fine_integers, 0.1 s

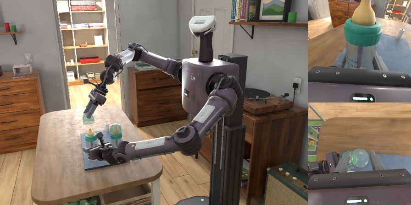R 634 -133 242, 57 6 -82, 10 -99 0, 49. L 637 -98 73, 32 -92 -20, -94 -33 0, 57. Base. Camera 739 1116 698, -33 -89 -32, -94 35 -3
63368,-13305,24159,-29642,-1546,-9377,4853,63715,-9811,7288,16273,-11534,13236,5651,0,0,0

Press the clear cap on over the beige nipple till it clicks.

63463,-9181,24899,-29500,-2053,-9354,4399,63713,-9811,7308,16272,-11536,13237,4714,-4,-13,1
